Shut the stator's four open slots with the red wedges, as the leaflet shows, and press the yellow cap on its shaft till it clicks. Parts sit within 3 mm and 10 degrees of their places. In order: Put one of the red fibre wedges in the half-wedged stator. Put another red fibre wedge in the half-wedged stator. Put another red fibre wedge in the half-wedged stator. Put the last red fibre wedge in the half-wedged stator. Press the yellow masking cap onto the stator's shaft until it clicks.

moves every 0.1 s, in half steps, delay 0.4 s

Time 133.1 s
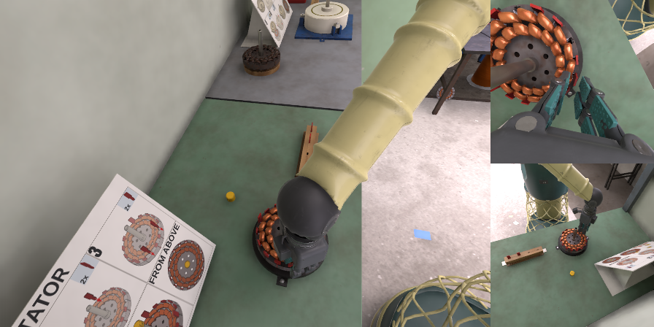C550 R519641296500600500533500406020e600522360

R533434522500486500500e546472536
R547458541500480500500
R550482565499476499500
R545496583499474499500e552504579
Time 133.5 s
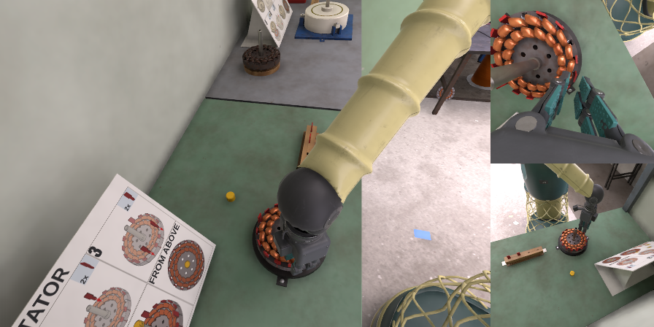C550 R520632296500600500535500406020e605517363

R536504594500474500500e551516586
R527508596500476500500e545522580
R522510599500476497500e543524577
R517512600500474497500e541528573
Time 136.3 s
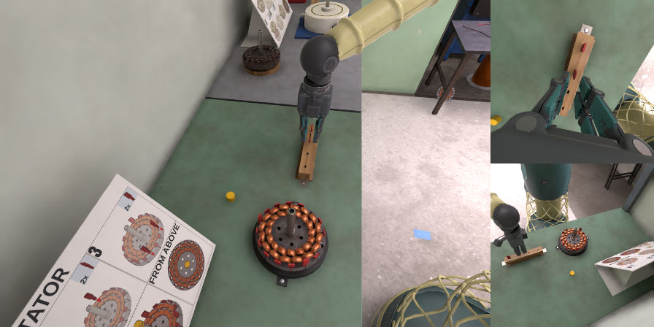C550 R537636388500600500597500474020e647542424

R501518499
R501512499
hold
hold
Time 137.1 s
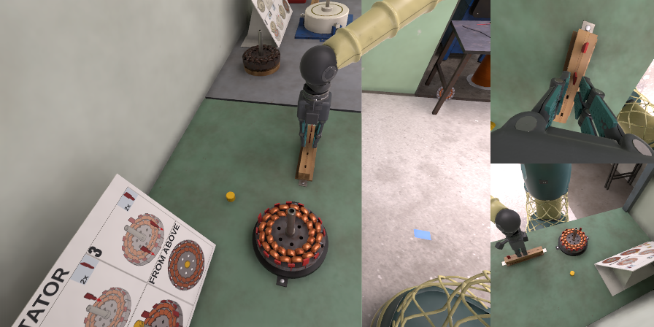C550 R538642388500600500597500474020e646544424

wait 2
R500486500
R500470500e508494500
R500444500e513484496
R501428499e516474491
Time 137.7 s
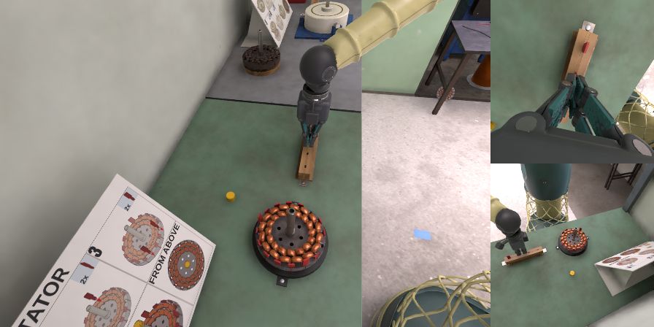C550 R537642388500600500597500474002e646544424

R499438493500502500500e510476491
R498462483
R496484460499504499500
R496496433499506499500
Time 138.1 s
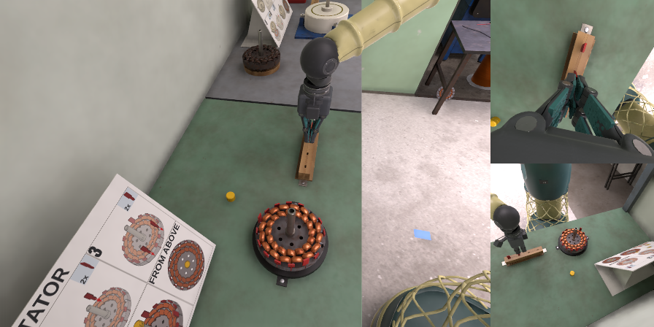C550 R537633388499600500597501474002e649540423

R495498413501504499500e466480471
R492498402500504500500e462480467
R493500399500506500500e458478462
R494500398500506500500e457478458
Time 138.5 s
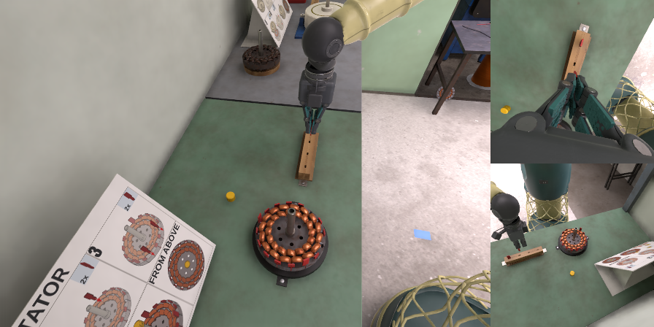C550 R537626382500600500596500472002e646536419

R494500398500506500500e457478458
R494500398499506501500e456480454
R494500398499506501500e454480452
R495500399499506499500e455482449
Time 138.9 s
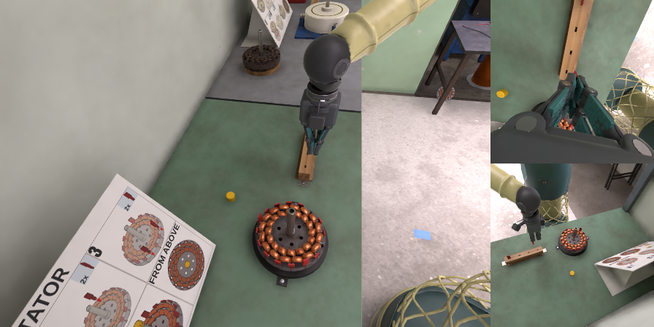C550 R536626361500600501595500468002e637531411

R493498399499504499500e453482445
R492500402499504501500e456484445
R494500406499506501500e459486445
R495500411500506500500e462488446
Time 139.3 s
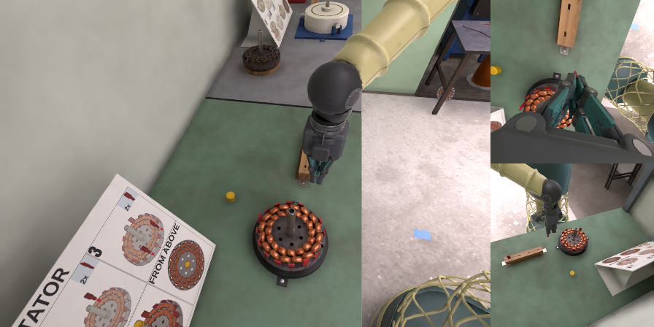C550 R534626338500600500593500464002e627526400

R495500426500506500500e467490452
R497500440499506501500e475492463
R498504459499504501500
R499508474500504500500
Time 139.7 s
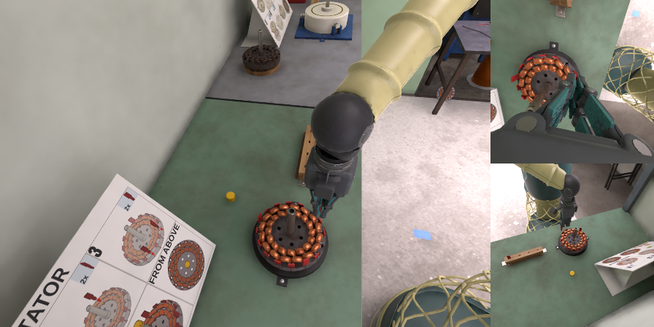C550 R533626317500600500592500460002e617523387

R499514487
R499516496
R500514500
R500510500
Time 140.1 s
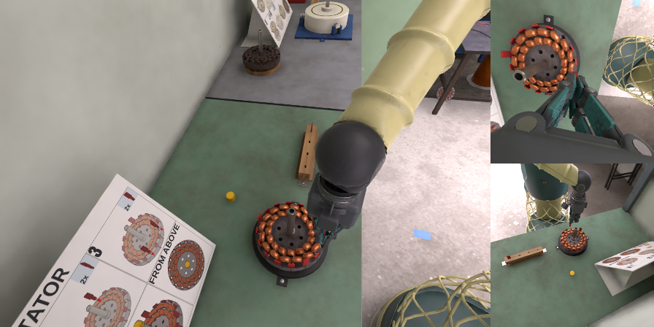C550 R532626305500600500590500457002e613521380

R500506500
hold
hold
hold
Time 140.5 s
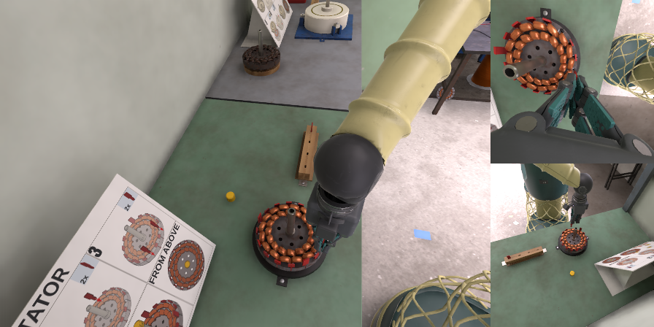C550 R532629304500600500590500456002e611522380

R500508497
R500516497
R500518500
R500516500
R501514499
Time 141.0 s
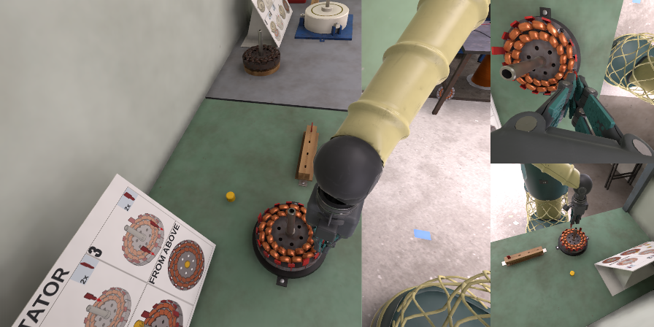C550 R532630304500600500590500456002e611522380

R501516499e494512505
R500520500e491514505
R500524500
R499522499
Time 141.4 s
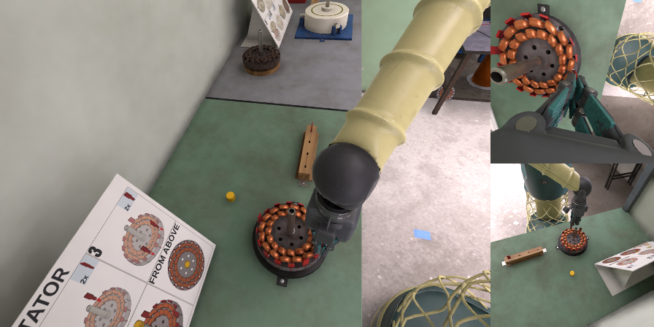C550 R532634304500600500590500456002e609524379

R499518499
R500512500
R501508501
hold
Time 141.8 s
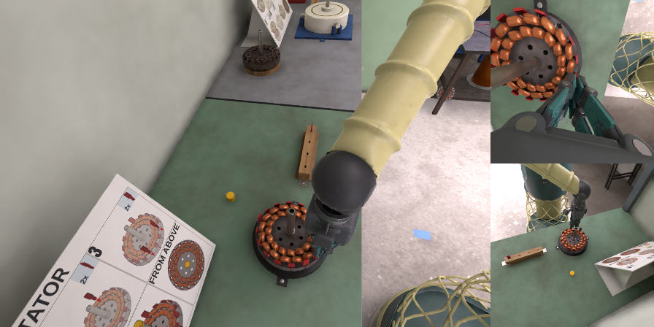C550 R532639304500600500590500456002e607526379

hold
R500508500500500500514
hold
hold
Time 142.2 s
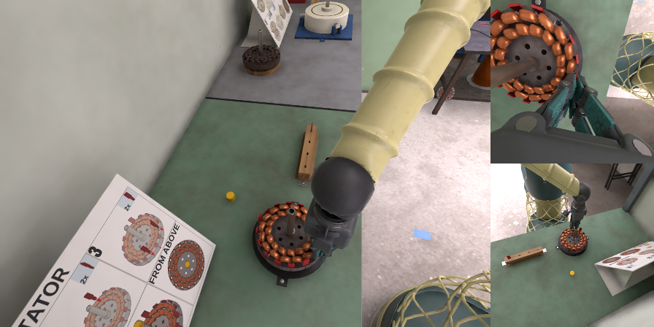C550 R532640303500600500590500456002e607526379

hold
hold
hold
R500492500
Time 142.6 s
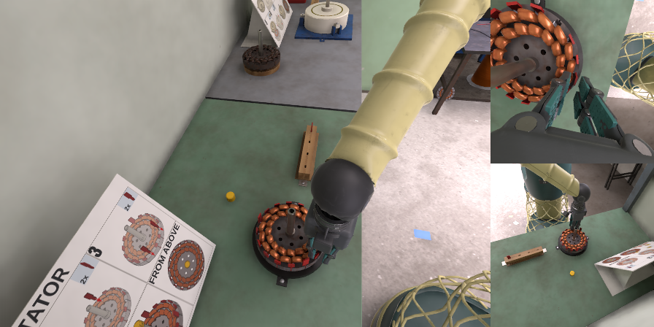C550 R532641304500600501590500456020e607526379

R501480501
R503464506
R502454514500498500500e523490520
R502462538500496500500
R505482565499496499500
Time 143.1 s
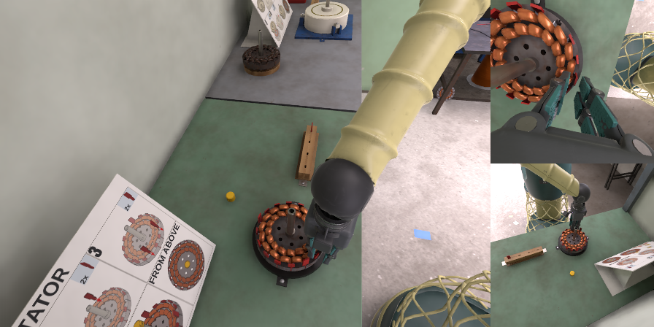C550 R532640304500600500590500456020e608525379

R507494585499496499500
R509498594500496500500e545514562
R510500598500494500500e546518563
R509504600500494500500e548518559
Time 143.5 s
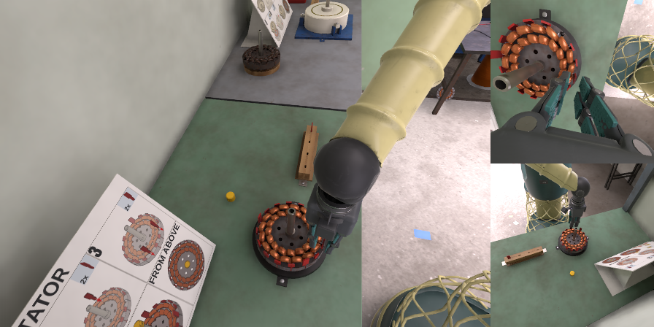C550 R532632310500600500591500458020e614524386

R508504598500496500500e547518555
R508506598501496499500e545520553
R509504600501496499500e544520549
R509504600500494500500e547520546
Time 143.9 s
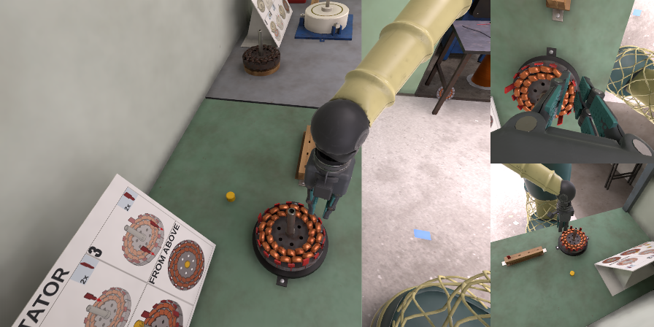C550 R534632331500600499592500461020e625528400

R509504600501494501500e547520544
R509504600503496500500e545522541
R508504598501496499500e543522539
R508506598500496500500e542522538
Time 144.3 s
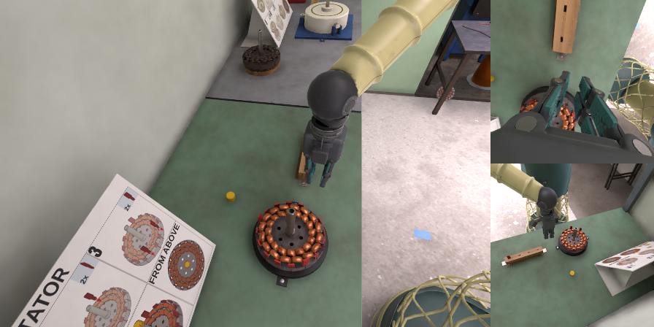C550 R536633353500600499593500464020e635532411

R509506594500496500500e538522533
R508504590501494499500e534522529
R506504578503494500500e529520523
R505504565501496501500
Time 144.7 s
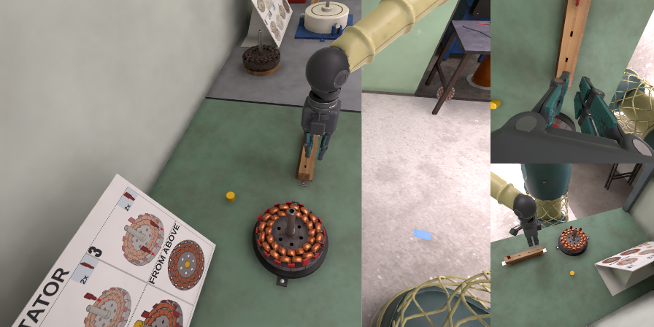C550 R538634375500600500595500468020e645538420

R503504545500496500500
R501502531
R501504516501498499500
R501502507
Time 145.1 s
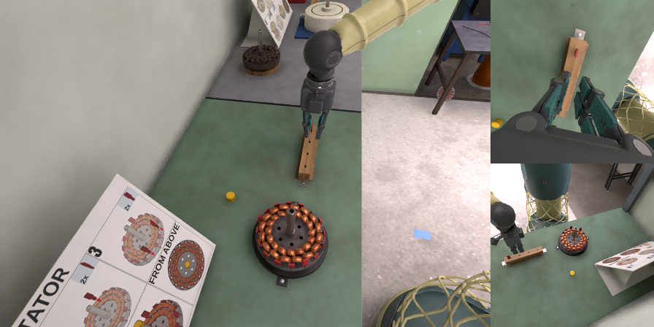C550 R540635394500600500596500472020e652542426

hold
hold
hold
R500508500
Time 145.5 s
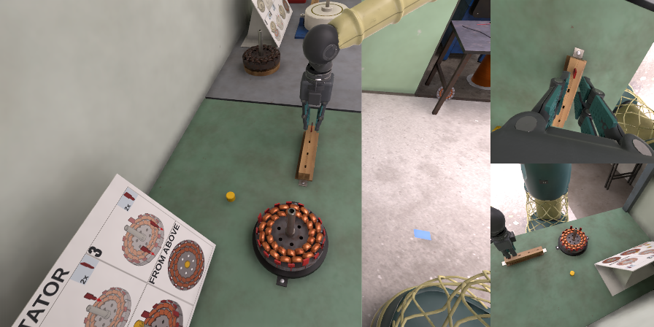C550 R541636400500600500596500474020e653543427

R500514500
R500522500
R500524500
R500518500
R499510499
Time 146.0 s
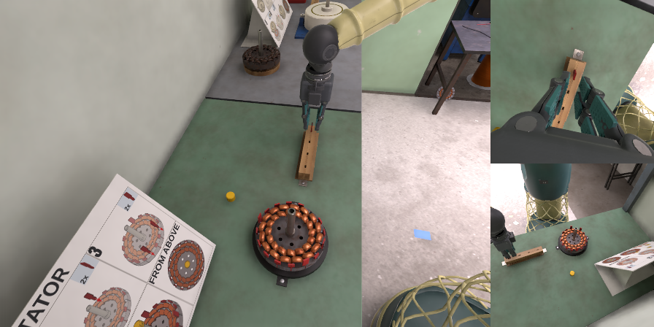C550 R541637401500600500596500474020e653544427

hold
hold
R500500500500498500480
hold
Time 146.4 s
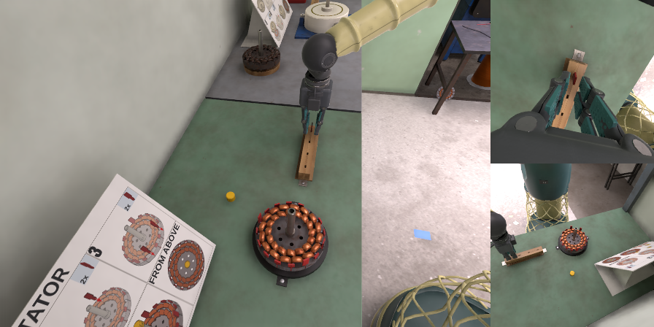C550 R541641401500600500596500474020e652545427

hold
hold
hold
hold
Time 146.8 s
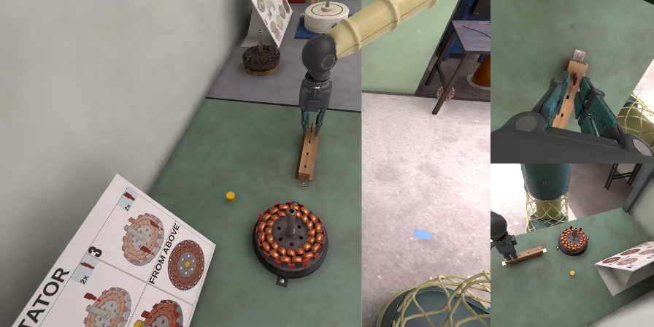C550 R541642401500600500597500475014e652545427

R501486499e506500503
R501470499e510496502
R500444500
R499428499
R498436491500496500500
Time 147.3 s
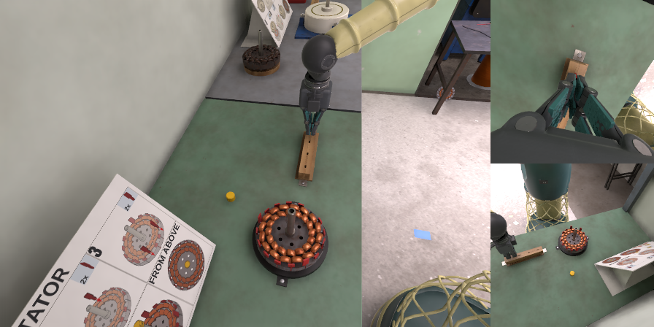C550 R541642401501600500597500475002e652545427

R497460481500490500500
R495482459500482500500e492496494
R494496433500474500500e479498492
R492502413500470500500e468496486
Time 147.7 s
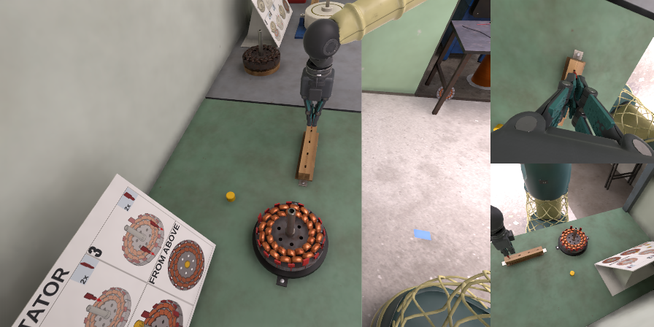C550 R541629400500600500597500475002e655540425

R491502400500468500500e461492478
R490504396500468500500e456492475
R490504396499466499500e453494475
R490504396497466500500e452496473
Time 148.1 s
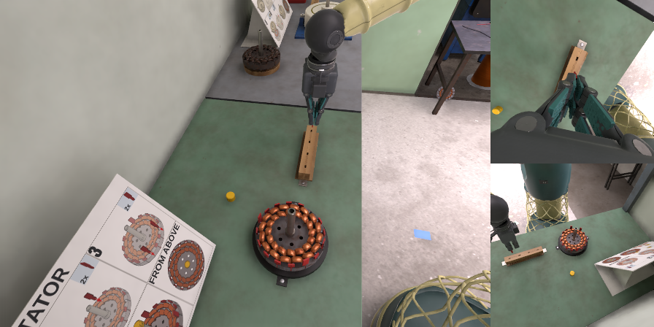C550 R540625389500600500600500491002e651539423

R490506396499468501500e449496470
R490504396500468500500e448498469
R490506396500468500500e445500466
R490506402497468500500
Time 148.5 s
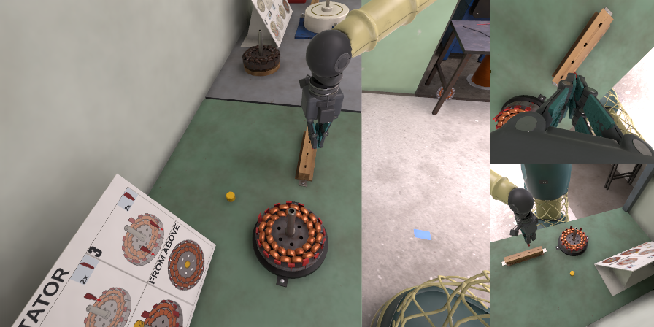C550 R537626367500600501599500516002e640537417

R492504410497468500500
R493504426500468500500
R493504439500468500500e466510480
R495504459499474501500
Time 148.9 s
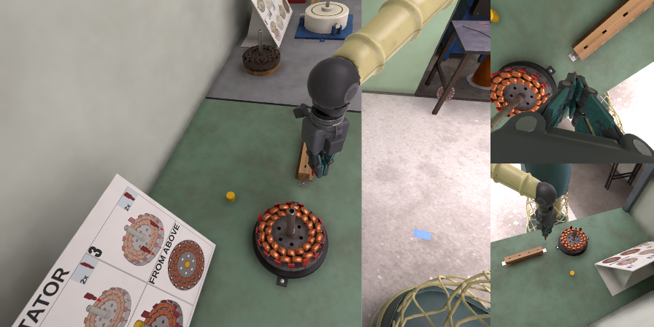C550 R535628344500600501592500539002e628536409

R497506476499480501500
R499504487499488499500
R500504494
R499504499
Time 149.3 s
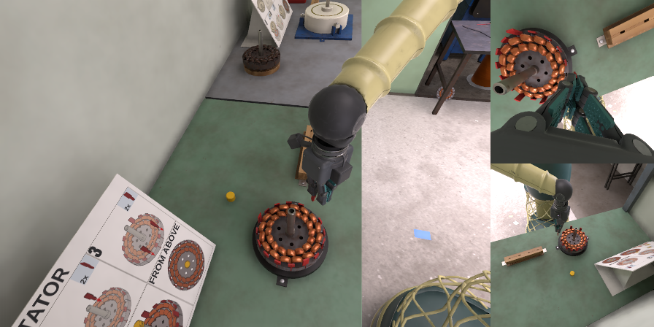C550 R533629328500600501580499560002e620538404

hold
hold
R501500499
hold
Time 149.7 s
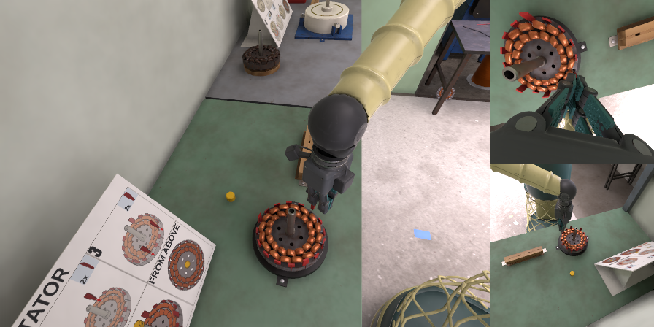C550 R533630326501600500575500566002e619539404

R500500500
hold
hold
R501506501500498500500
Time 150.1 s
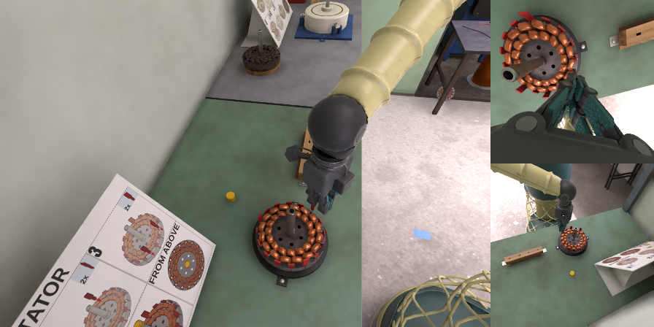C550 R533630326500600500575500566002e619538403

R501514501
R500516503
R500516500
R501516499
R501516499
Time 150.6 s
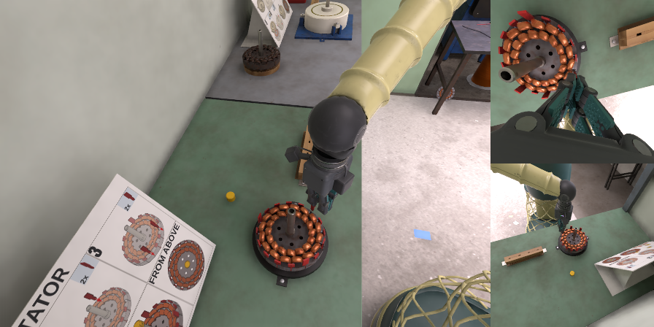C550 R533631326500600500575500567002e619539404

R500520500e494512505
R500524500e493516507
R500524500
R499518499
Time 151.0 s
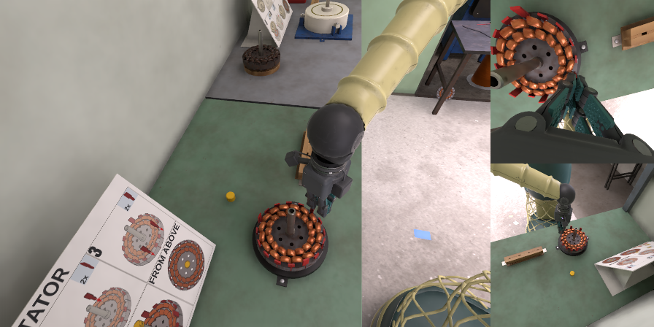C550 R533635326501600500575500567002e618540404

R499510499
R500506500
hold
hold
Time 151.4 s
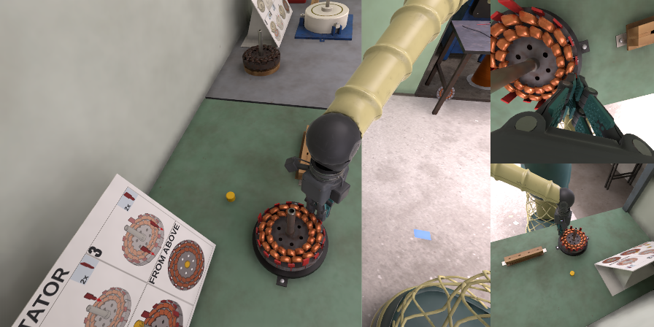C550 R533640326501600500575500567002e616543404

R500504500500500500514
hold
hold
hold
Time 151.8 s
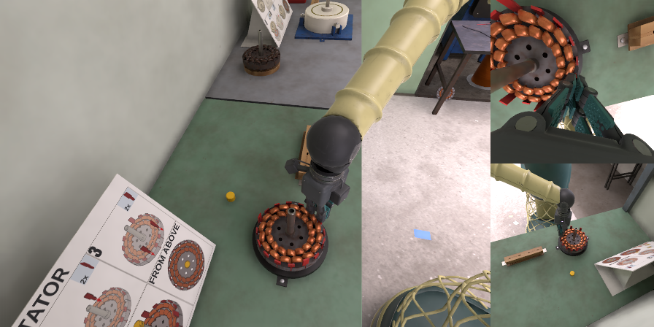C550 R533640326500600500575500566002e616543404

hold
hold
hold
R500492500
R500482500500500500524
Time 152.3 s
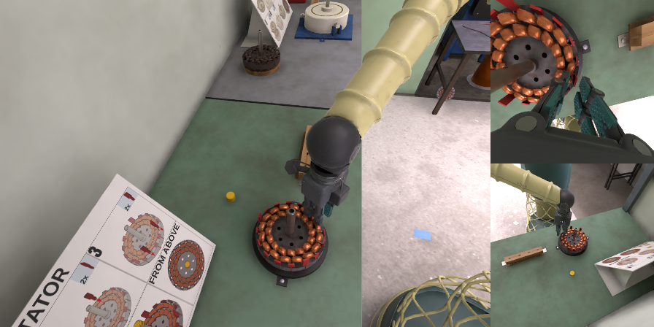C550 R533641326500600500575500566020e616543404

R500470506
R498462515
R491470535e522500518
R477484553e516514523
R453496561e499520514
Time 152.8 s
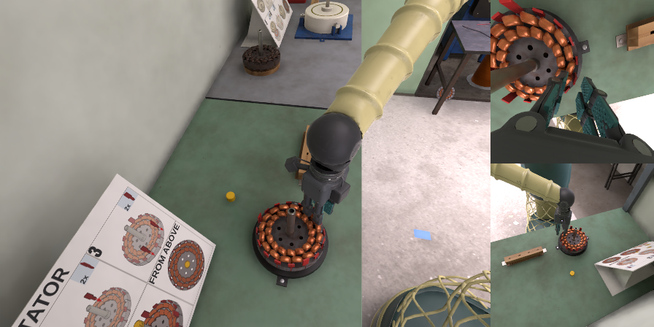C550 R533637327500600500575500567044e617541404

R429502553e480524499
R415510537e463528485
R408518526e449532476
R406522518e442534469
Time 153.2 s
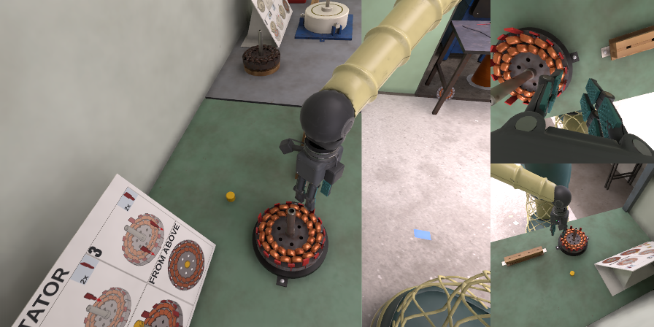C550 R528633337500600500575500566044e620543408

R405524511e438536461
R405522505e440536457
R409522501e441538456
R422524497
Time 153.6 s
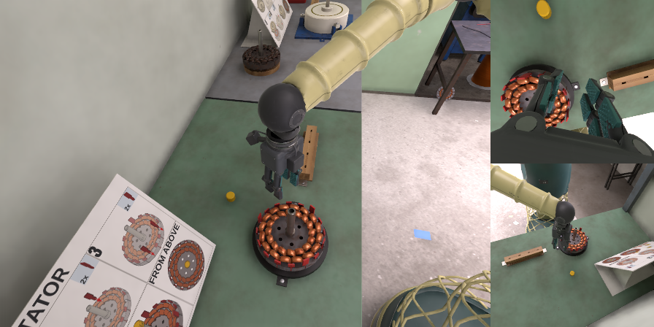C550 R508636344501600500575500566044e610550403

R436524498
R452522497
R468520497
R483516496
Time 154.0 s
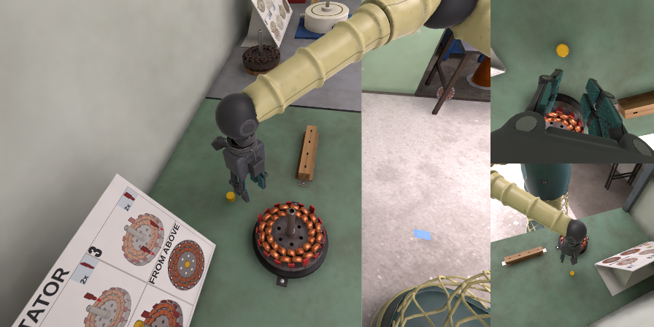C550 R489641345501600500575499566044e597559394

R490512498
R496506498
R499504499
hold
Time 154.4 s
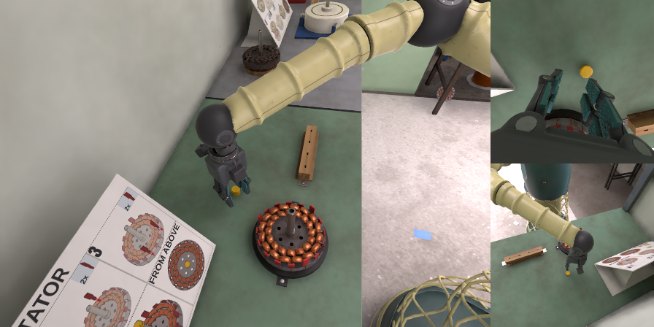C550 R482645345501600500575499566044e591563389

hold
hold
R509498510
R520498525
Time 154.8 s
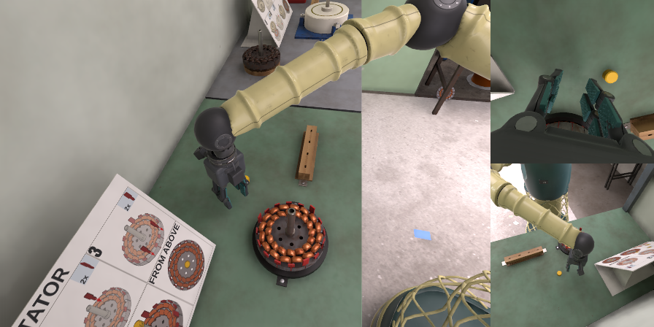C550 R481646345500600500575500566044e591564389

R529500541e529498538
R531500550e536500546
R527502543
R521500529
R513500515
